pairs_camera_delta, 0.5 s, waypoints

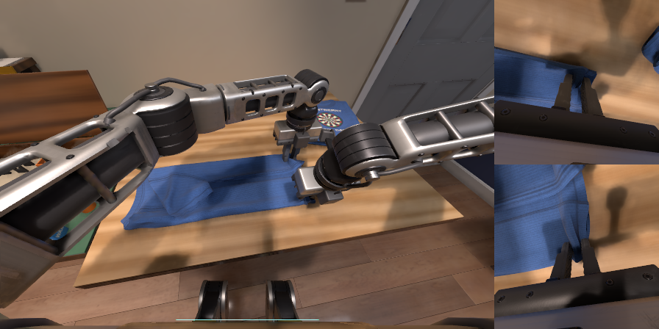R 149 74 416, -5 45 89, 99 -11 11, 17. L 129 -24 505, 0 65 76, 99 -12 11, 16. Base. Head 0 49. Camera 1201, 0 -66 -75

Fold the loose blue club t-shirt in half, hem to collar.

R: position x=-2 y=+1 z=+2 rotation rx=+0.0 ry=+0.3 rz=-0.1 grip=-11 | L: position x=-2 y=+1 z=+2 rotation rx=-0.4 ry=+0.0 rz=+0.2 grip=-10 | base forward=+0 left=+0 turn_left=+0.0
